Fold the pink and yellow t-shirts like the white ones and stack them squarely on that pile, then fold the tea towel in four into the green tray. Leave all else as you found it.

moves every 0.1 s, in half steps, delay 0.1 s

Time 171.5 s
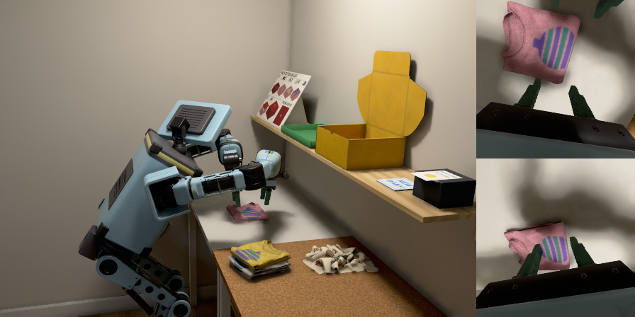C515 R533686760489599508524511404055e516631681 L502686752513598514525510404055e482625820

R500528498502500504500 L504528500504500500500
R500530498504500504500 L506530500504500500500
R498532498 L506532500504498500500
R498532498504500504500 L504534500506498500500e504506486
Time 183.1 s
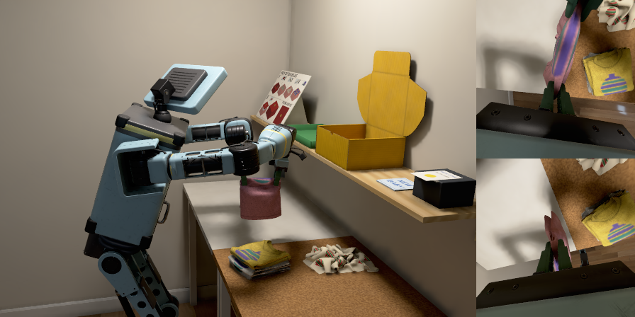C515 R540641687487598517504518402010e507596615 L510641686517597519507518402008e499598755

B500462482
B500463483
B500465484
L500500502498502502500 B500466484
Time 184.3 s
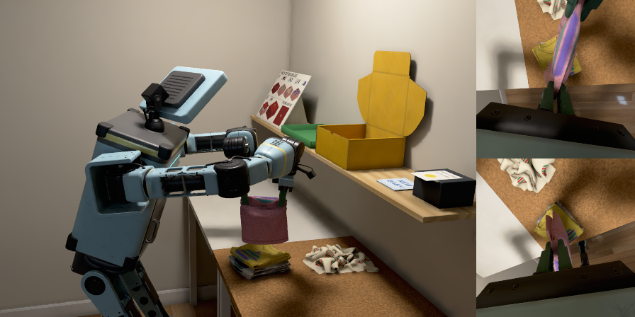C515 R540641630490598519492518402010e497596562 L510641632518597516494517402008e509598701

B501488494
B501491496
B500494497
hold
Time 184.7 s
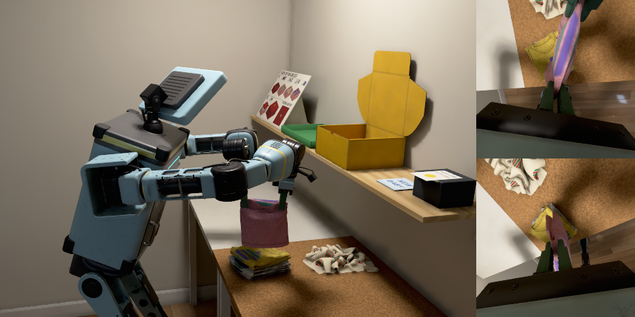C515 R540641623490598519490518402010e496596554 L509641626519597516492517402008e510598693

hold
hold
hold
hold
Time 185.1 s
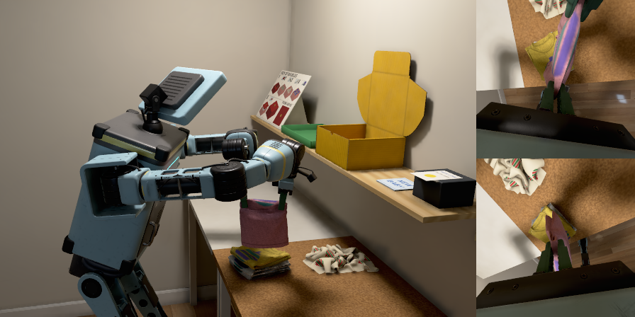C515 R540641623490598519490518402010e495596554 L509641626519597516492517402008e510598693

hold
hold
hold
hold
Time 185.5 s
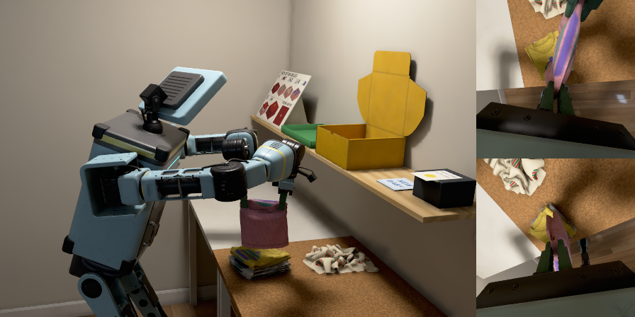C515 R540641623490598519490518402010e495596554 L509641626519597516492517402008e510598693

hold
hold
hold
R504500504500506500500 L504500510500506500500e500494514
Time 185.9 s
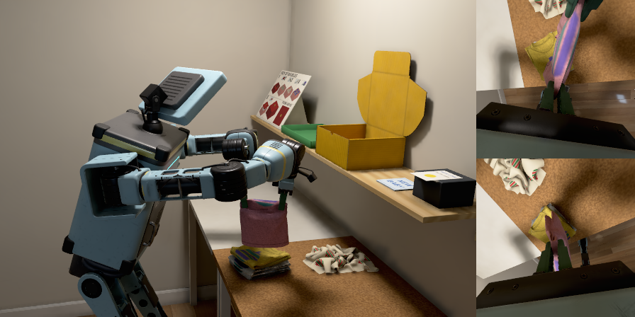C515 R540641623490598519490518402010e495596554 L509641626519597516492517402008e510598693

R510500508500512500500 L510500520500512500500e498486528
R512500512498514500500 L514500526498514500500e496476536
R514500514498516500500 L516500530498516500500e495472540
R514504514500518500500 L518502534500518502500e493474544
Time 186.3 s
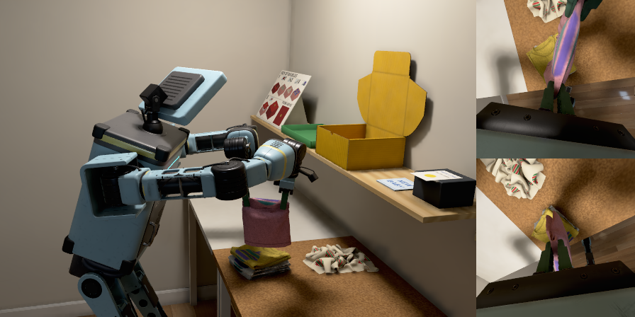C515 R542641624491598519482517403010e496595556 L512641630520597513484517403008e509595698

R518500514500520500500 L520502536500520500500e493484546
R518502516498522500500 L520502536500522500500e493496548
R518504518498524500500 L522504540498522502500
R518500518500524500500 L527502542498522500500
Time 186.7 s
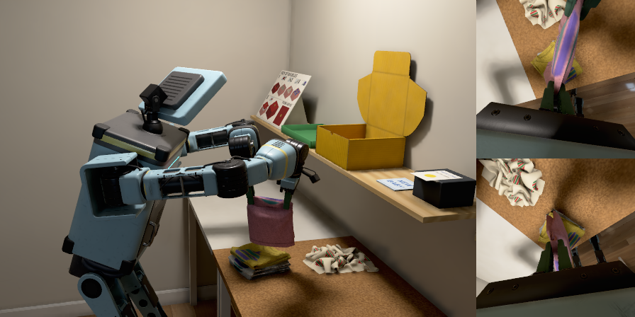C515 R545641628494598519467516407010e496595560 L516641637522597510469517406008e508592708

R516506518500524500500 L527506542500524500500
R518506520500524500500 L527504542500526500500
R518506520498524500500 L529504542500526500500
R516506520498526500500 L531508544498524502500
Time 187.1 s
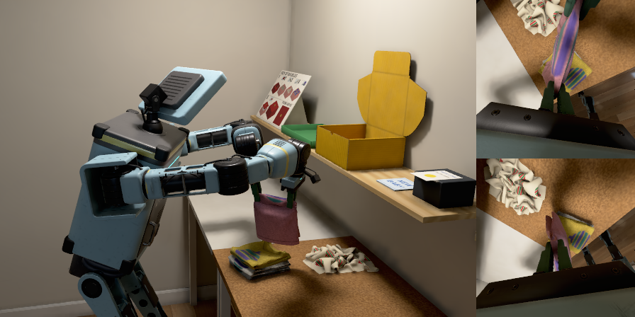C515 R549642632497598520451516414010e497595565 L523642647523597505453516413008e506594719

R516508522500526498500 L531508544498524502500
R516508522500524500500 L531508542500524500500
R516508520500524500500 L528508540500524500500
R514508520500524500500 L528510538500524500500
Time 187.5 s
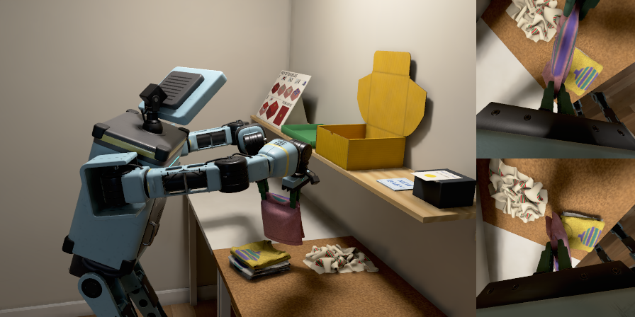C515 R553644636500598520436515425010e497596571 L530644656523597501437515423008e503597730

R512510520498524500500 L528510538500524500500
R512510520498522500500 L528510536500522500500
R512510518500520500500 L526508534498520500500
R510510516500518500500 L524508530498518500500
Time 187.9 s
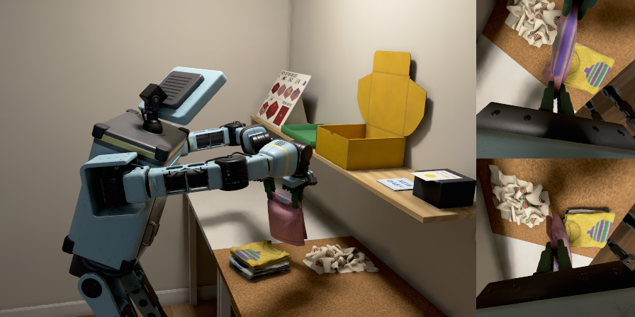C515 R556646641503598519424514437009e497597578 L536646664522597496425515435008e499600737

R508508516500516500500 L524508526500516500500
R508506514500516500500 L520508522500516500500
R506506512500514500500 L516506520500512500500
L510502512500506500500
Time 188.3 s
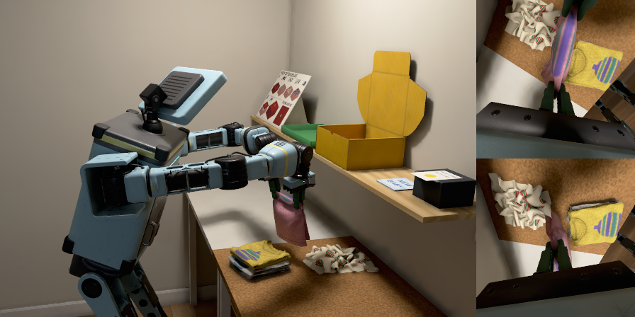C515 R558648644505598518417514447009e496598583 L541648669521597493418514445008e496602742

hold
hold
hold
hold
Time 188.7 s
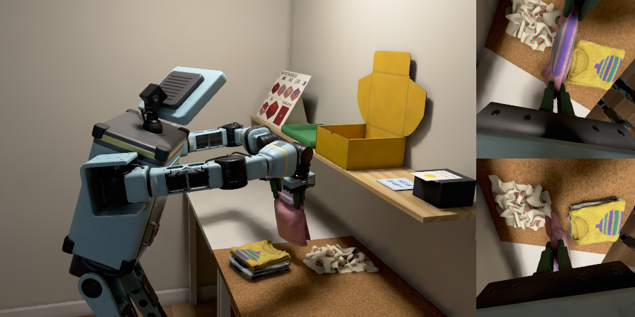C515 R558648644505598518416514448009e496598584 L542648670521597493417514446008e496603743

hold
hold
L500500500500502500500
hold
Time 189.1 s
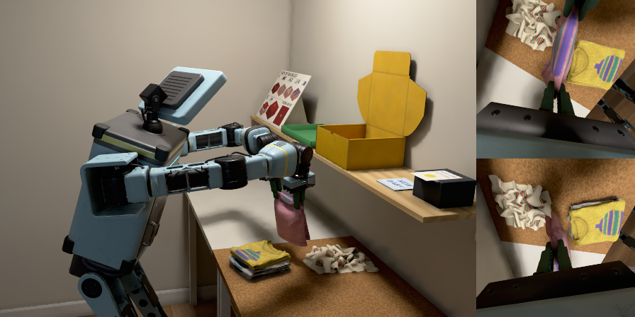C515 R558648644505598518416514448009e496598584 L542648670521597493417514446008e496603743

hold
hold
hold
hold
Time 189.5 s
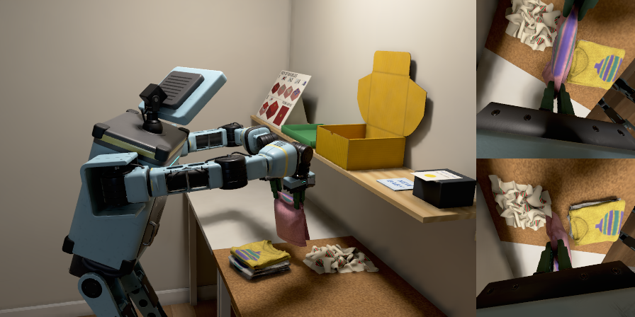C515 R558648644505598518416514448009e496598584 L542648670521597492417514447008e496603743

hold
hold
R500508500 L498508500
R498518500500502498500 L496516498502500500500
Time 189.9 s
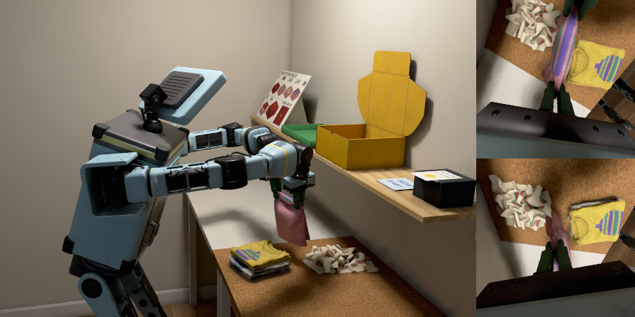C515 R558648644505598518416514448009e496598584 L542648670521597492417514446008e496603743

R496522498 L496522498502500498500
R496522496502500498500 L494522496
R494524496502500498500 L492524496502500498500
R492526496502502498500 L492524496502500498500
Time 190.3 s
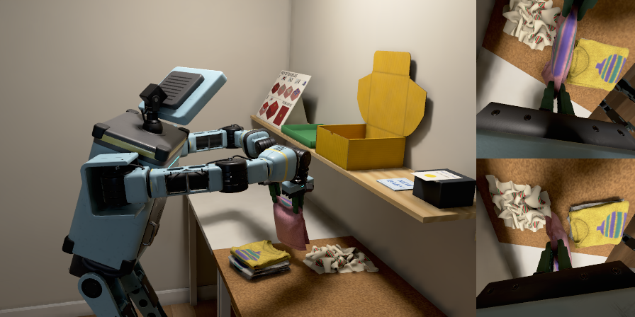C515 R557653644507598518416516448009e497600581 L541653670522597493417515446008e496605743

R490524494502500496500 L490524496502500498500
R490524492504500496500 L488526494502500496500
R486524490 L484526490502500496500
R482526488502502498500 L482524488502500496500
